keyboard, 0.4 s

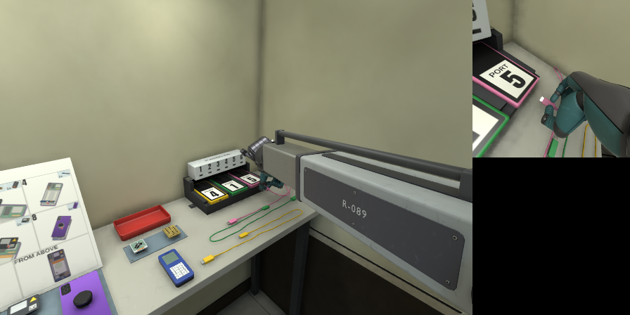R 114 455 830, -18 98 10, 75 7 66, 0, tips 19 35 105, 19 57 104, 7 33 74, -8 29 67, -17 31 59. Base. Camera 1253, 0 36 93, 100 1 0

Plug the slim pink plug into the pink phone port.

> a7 f4 w7 e3 middle 0 0 1 ring -1 0 2 little 0 0 1
